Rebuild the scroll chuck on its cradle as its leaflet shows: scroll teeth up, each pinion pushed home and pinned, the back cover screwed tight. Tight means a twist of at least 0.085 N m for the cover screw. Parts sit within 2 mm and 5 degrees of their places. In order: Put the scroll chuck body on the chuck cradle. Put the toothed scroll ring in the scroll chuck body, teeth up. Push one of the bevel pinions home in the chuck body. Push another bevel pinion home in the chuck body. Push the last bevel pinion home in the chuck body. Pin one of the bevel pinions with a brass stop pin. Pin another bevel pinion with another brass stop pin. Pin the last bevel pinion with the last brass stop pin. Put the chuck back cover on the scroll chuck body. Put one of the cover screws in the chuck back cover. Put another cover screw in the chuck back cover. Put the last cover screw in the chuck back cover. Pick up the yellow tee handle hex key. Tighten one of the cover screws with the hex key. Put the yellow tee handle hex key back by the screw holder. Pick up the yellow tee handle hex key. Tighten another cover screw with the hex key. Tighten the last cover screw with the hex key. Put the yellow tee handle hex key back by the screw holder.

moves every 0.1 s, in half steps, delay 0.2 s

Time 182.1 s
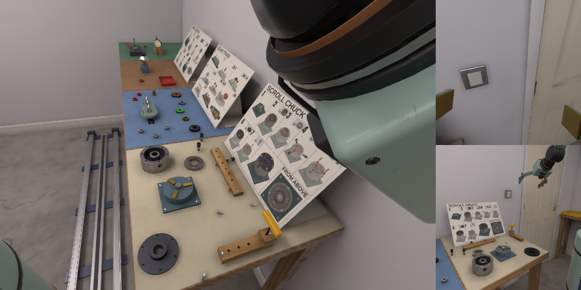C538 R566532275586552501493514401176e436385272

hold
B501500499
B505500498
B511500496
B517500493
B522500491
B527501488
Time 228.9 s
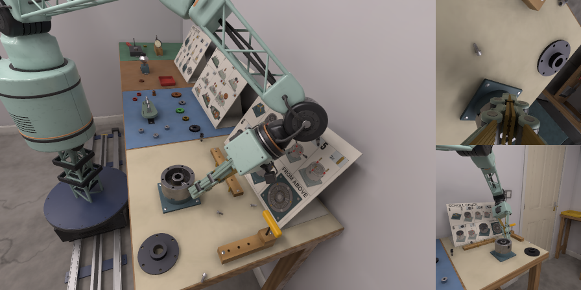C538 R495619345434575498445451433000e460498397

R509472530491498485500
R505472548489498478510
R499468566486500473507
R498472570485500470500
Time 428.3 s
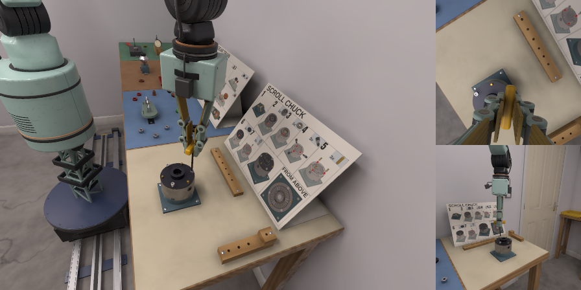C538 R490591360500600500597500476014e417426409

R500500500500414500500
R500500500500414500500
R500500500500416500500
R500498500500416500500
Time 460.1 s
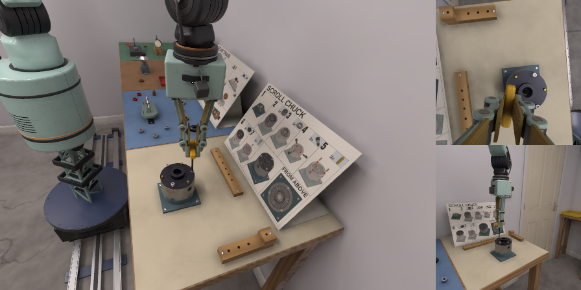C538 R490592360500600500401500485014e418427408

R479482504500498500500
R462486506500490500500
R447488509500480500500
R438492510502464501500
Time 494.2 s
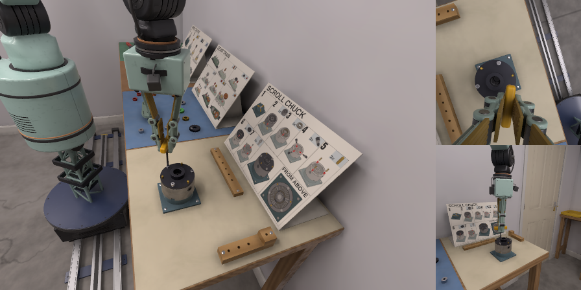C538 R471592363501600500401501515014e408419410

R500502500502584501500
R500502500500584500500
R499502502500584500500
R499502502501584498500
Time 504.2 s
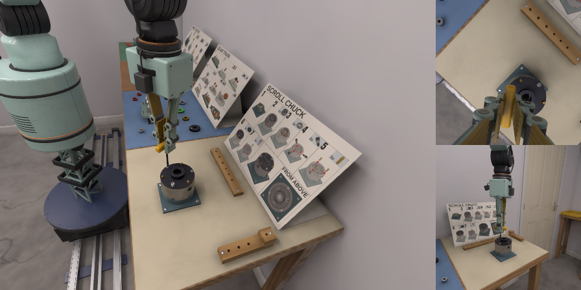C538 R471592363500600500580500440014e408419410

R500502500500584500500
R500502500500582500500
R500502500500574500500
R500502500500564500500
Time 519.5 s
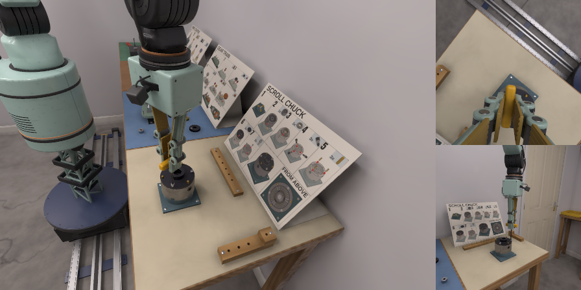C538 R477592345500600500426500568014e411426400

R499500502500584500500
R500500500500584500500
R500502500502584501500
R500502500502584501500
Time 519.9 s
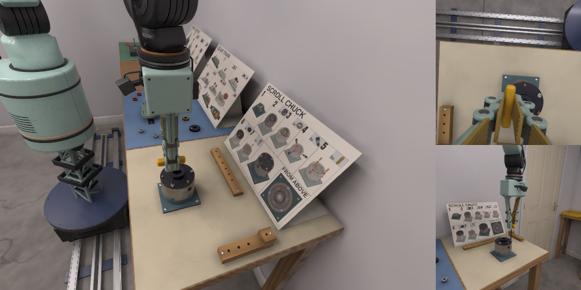C538 R477592346500600500478500598014e411426400

R500500500500584500500
R499500502500586500500
R499500502500584500500
R500500500502584501500
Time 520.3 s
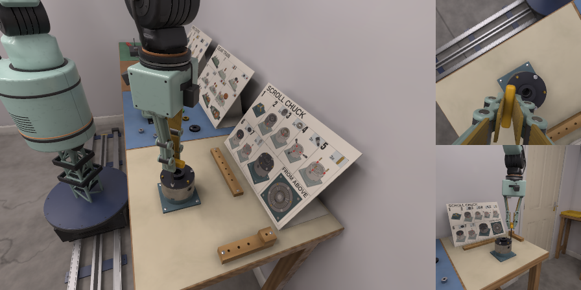C538 R477592346500600500538500593014e411426400

R500500500502584501500
R500500500500584500500
R499500502500584500500
R500500500500586500500
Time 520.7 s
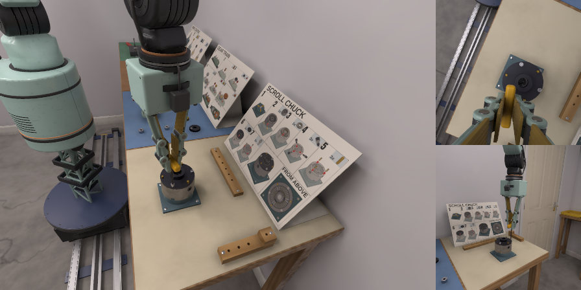C538 R477592346500600500584500554014e411426400

R500500500502586501500
R500500500502584501500
R500502500500584500500
R500502500500584500500
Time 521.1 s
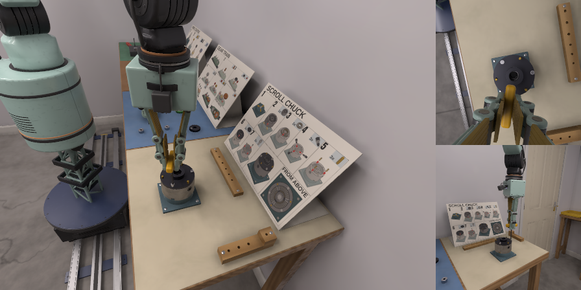C538 R477592346500600500600500495014e411426400

R500500500500584500500
R500500500502584501500
R500500500500584500500
R500500500500584500500
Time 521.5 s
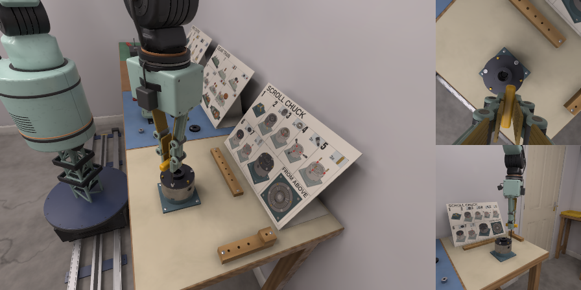C538 R478592346500600500579500439014e411426400

R500500500499586502500
R500500500499584502500
R500500500500584500500
R498500499500584500500
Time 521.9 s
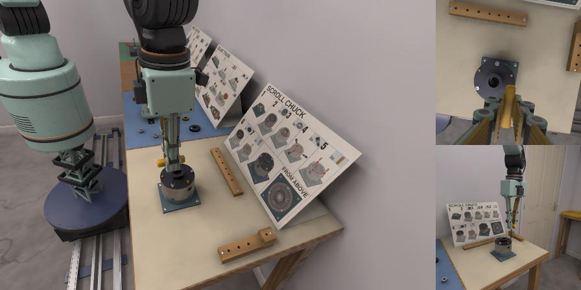C538 R478592346500600500530500405014e411426400

R498500499500586500500
R500500500502576501500
R499500502500544500500
hold
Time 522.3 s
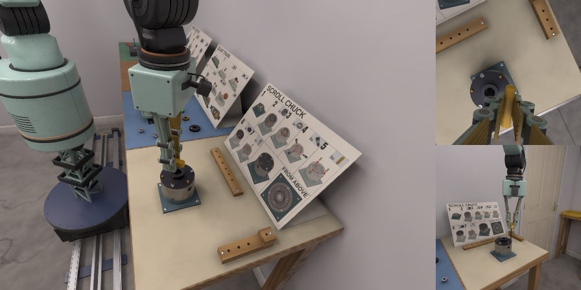C538 R478592345500600500469500405014e411426400

hold
hold
R500494500500486503500
R500488500502470501500
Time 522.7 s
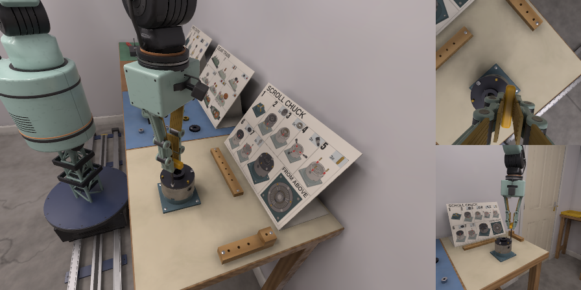C538 R477592346501600500452500412014e411426400

R499488502500446500500
R500496500500426500500
R500500500500418500500
R500500500500416500500
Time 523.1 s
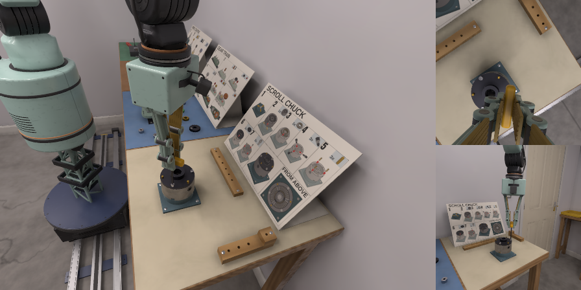C538 R477590346500600500471500404014e410425401

R500500500500416500500
R500500500500416500500
R500500500500416500500
R500500500500414500500
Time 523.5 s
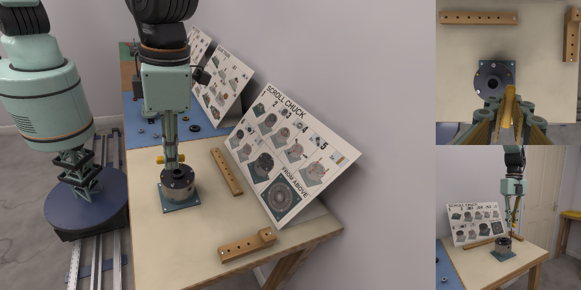C538 R477590346500600500530500405014e410425401

R500500500500414500500
R500500500500414500500
R500498500500416500500
R500500500500416500500
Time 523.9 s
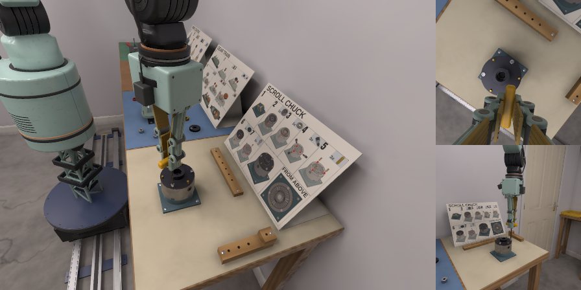C538 R477590346500600500580500440014e410425401

R500500500500414500500
R500500500500414500500
R498498499500416500500
R498500499500416500500
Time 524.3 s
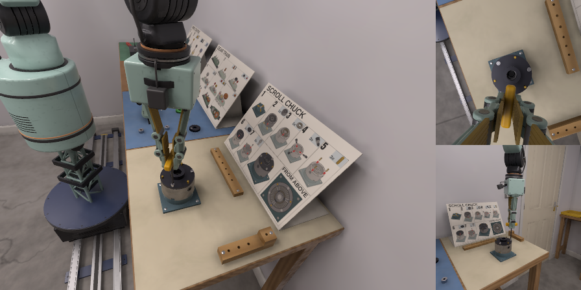C538 R477590346500600500600500497014e410425401

R500500500500414500500
R500500500499414502500
R499500502499414502500
R500500500500414500500
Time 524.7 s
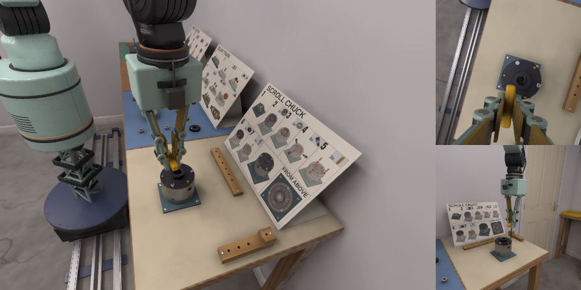C538 R477590346501600500583500556014e410425401

R500500500500414500500
R500498500500416500500
R500500500500416500500
R500500500500414500500
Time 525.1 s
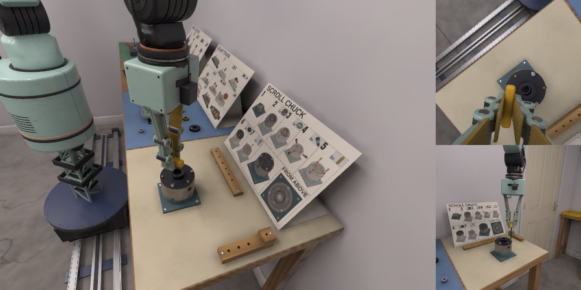C538 R477590346500600500535500594014e410425401

R500500500500414500500
R500500500500414500500
R500500500500416500500
R501500498500416500500
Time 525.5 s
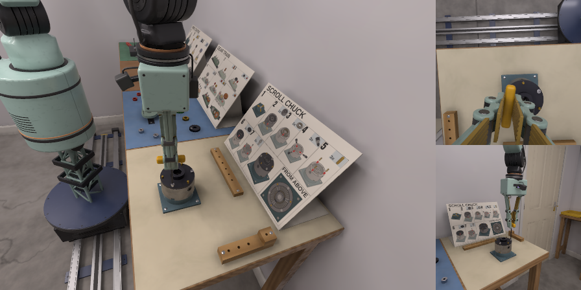C538 R477590346500600500474500597014e410425401

R500500500500414500500
R500500500500414500500
R500500500500414500500
R500500500500414500500
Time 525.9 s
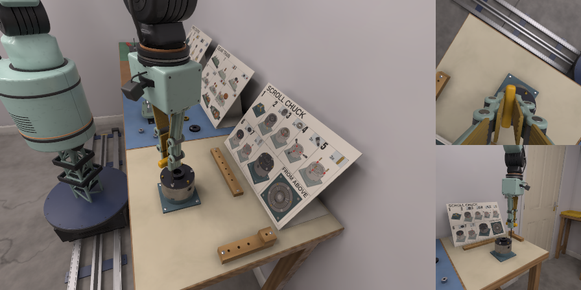C538 R477590346500600500423500564014e410425401

R500500500500414500500
R500502500500424500500
R500508500500456500500
R501512498500496500500
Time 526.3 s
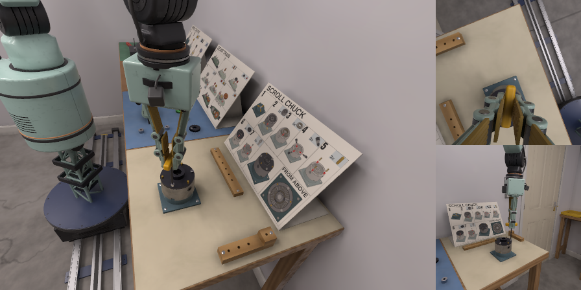C538 R477590346500600500400500507014e410425401

R500510500500540500500
R500508500498570499500
R500508500498584499500
R500508500500586500500
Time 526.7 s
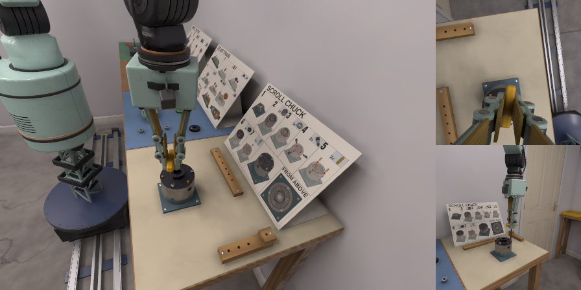C538 R477591346500600500400500499014e411426400

R500508500500588500500
R500508500500588500500
R499508502500586500500
R499506502500586500500
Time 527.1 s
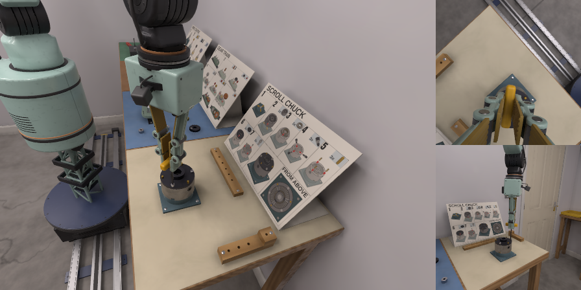C538 R477591346500600500417500555014e411426400

R499500502500586500500
R500500500502586501500
R500500500502584501500
R500500500503582500500
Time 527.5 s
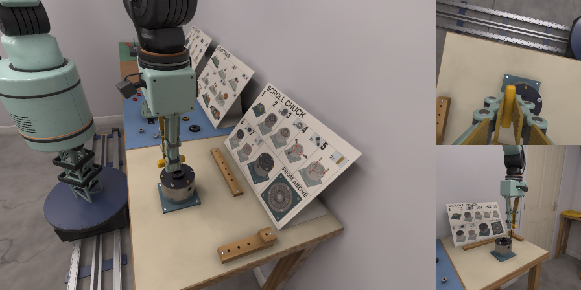C538 R477592346501600499465501593014e411426401

R499500502500584500500
R499500502500584500500
R500500500502584501500
R500500500502584501500
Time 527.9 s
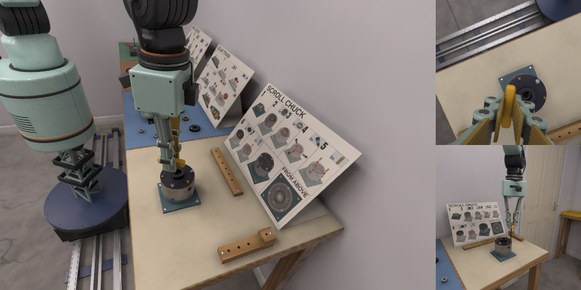C538 R477592346501600500524500597014e411426400

R500500500502584501500
R499500502500584500500
R499500502500584500500
R500500500500584500500
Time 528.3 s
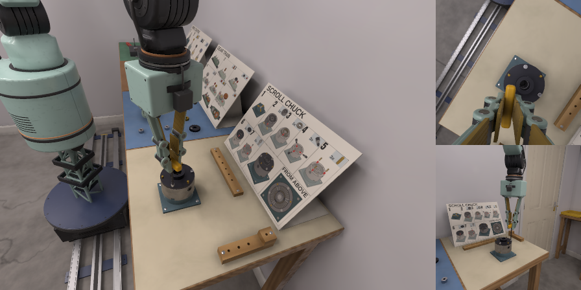C538 R477592346500600500575500566014e411426400

R500500500502586501500
R500500500502584501500
R500500500500584500500
R500500500500584500500
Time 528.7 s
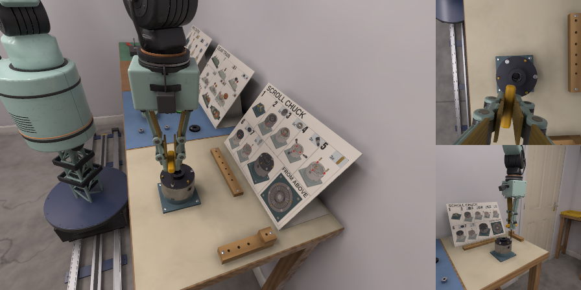C538 R477592346500600500599500510014e411426400

R500500500499584502500
R500500500502584501500
R500500500500586500500
R498500499500586500500
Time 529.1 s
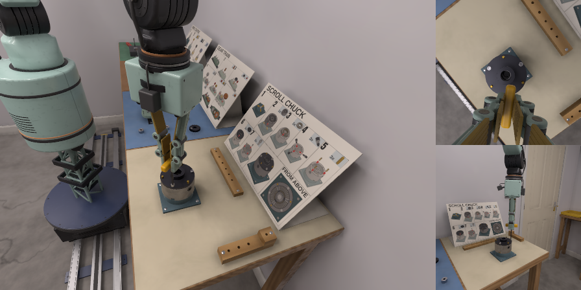C538 R477592346500600500588500452014e411426400

R500500500499584502500
R500500500500584503500
R500500500500584503500
R498500499500584500500
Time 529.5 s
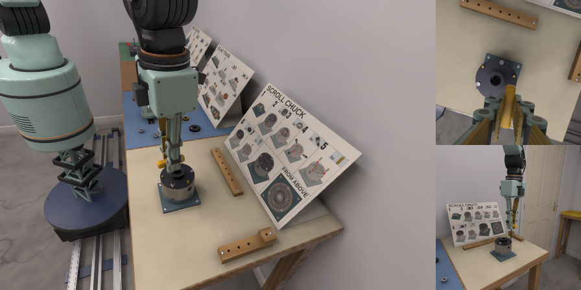C538 R478592346500600500544500410014e411426400

R497500500500584500500
R497500500500586500500
R500500500500576503500
R500500500500544503500
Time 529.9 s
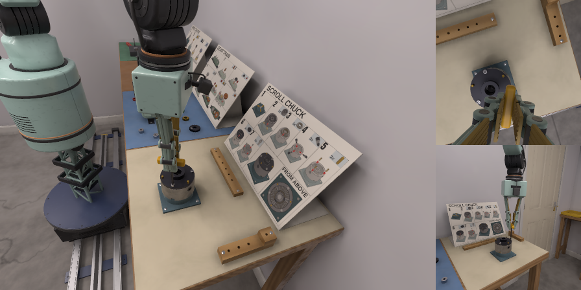C538 R478592346501600500484500401014e411426400

hold
hold
R499494502500486500500
R500488500500470500500
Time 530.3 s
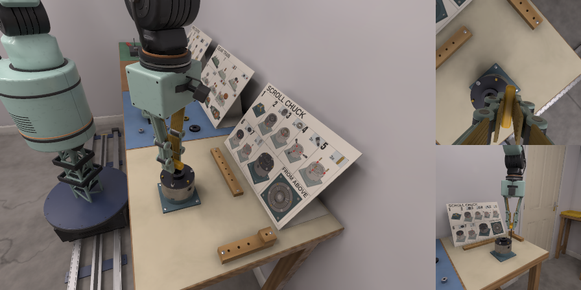C538 R478592345500600500451500413014e411427400

R500488500500446500500
R500496500500426500500
R500502500500416500500
R500500500500416500500
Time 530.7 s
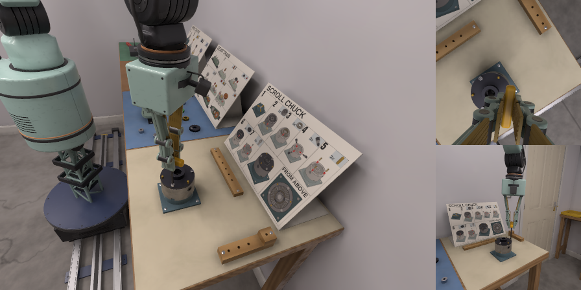C538 R477590346500600500470500404014e410425401

R500498500500416500500
R500500500500416500500
R500500500500416500500
R500500500500414500500
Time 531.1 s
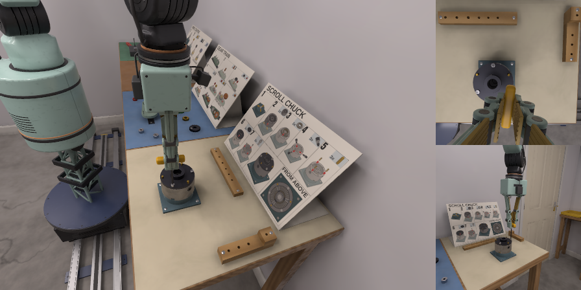C538 R477590346500600500530500405014e410425401

R500498500500414500500
R500500500500414500500
R500500500500416500500
R500500500500416500500
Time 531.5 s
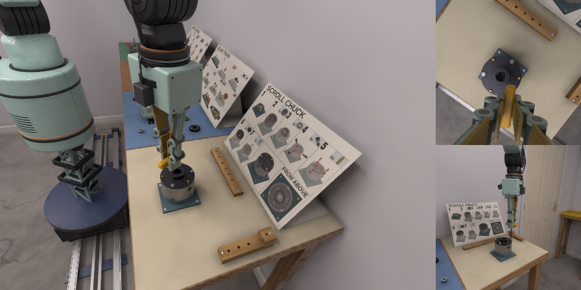C538 R477590346500600500580500440014e410425401

R500500500500416500500
R500500500500414500500
R500500500499414502500
R500500500499414502500
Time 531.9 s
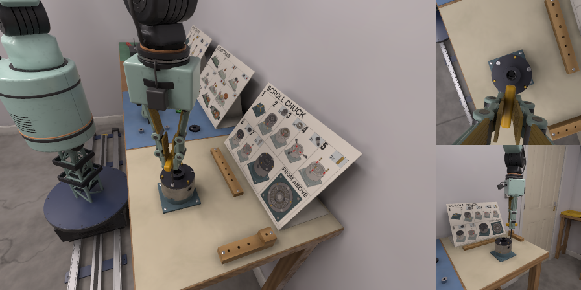C538 R477590346500600500600500497014e410425401

R500500500500414500500
R500500500500414500500
R498500499500416500500
R500500500500416500500
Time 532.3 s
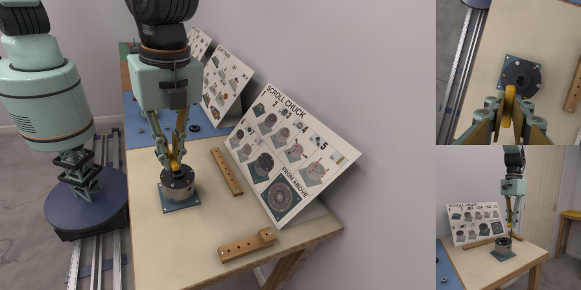C538 R477591346500600500583500556014e410425401

R500500500500414500500
R500500500500414500500
R500498500500414500500
R500498500500414500500
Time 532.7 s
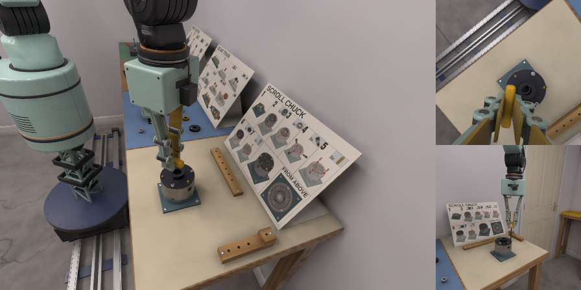C538 R477591346500600500535500594014e410425401

R500500500500416500500
R500500500500416500500
R500500500500414500500
R500500500500414500500
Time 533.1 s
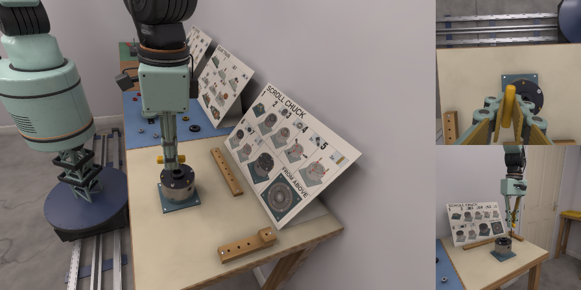C538 R477590346500600500474500597014e410425401

R500500500500414500500
R501500498500414500500
R501500498500414500500
R500500500500416500500
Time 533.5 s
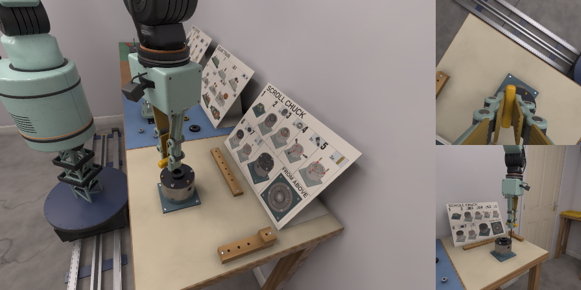C538 R477591346500600500423500564014e410425401

R500500500500416500500
R500502500498424499500
R500508500500456500500
R500512500500496500500
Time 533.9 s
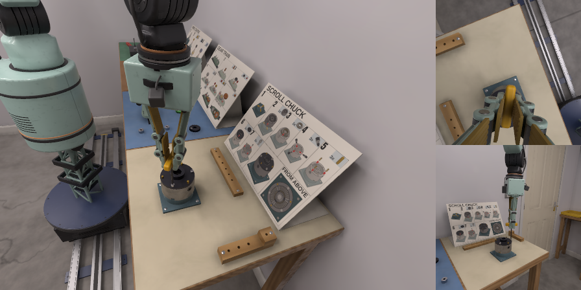C538 R477590345500600500400500507014e410426400

R500508500500540500500
R500504500500568500500
R500502500500582500500
R500502500500584500500
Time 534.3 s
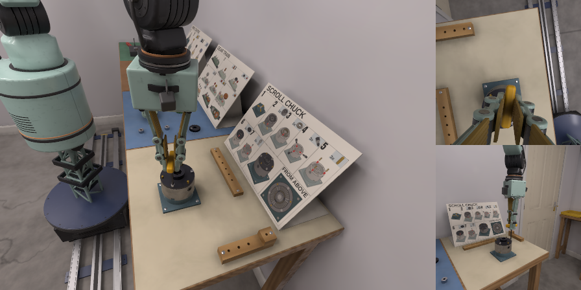C538 R478592345500600500400500499014e411426400

R500502500500586500500
R499502502500586500500
R500502500500584500500
R500502500500584500500
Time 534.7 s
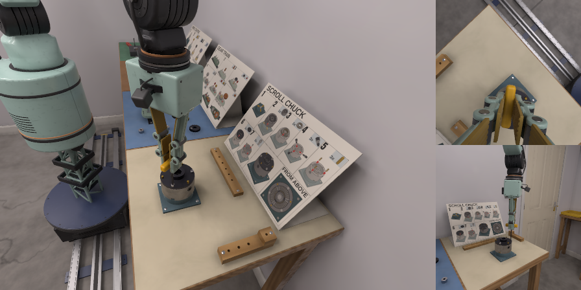C538 R477592345500600500417500556014e411426400

R500502500500584500500
R500502500500584500500
R500502500500584500500
R500502500502584501500
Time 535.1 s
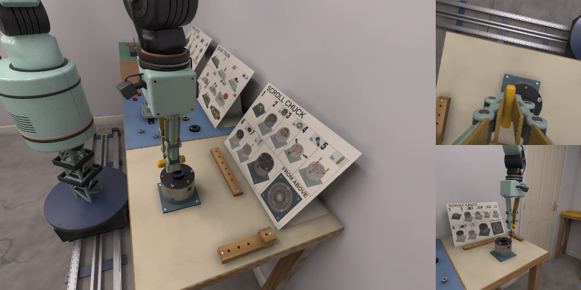C538 R477592346500600500464500593014e411426400

R500502500502584501500
R499502502500586500500
R499502502500586500500
R499502502500584500500
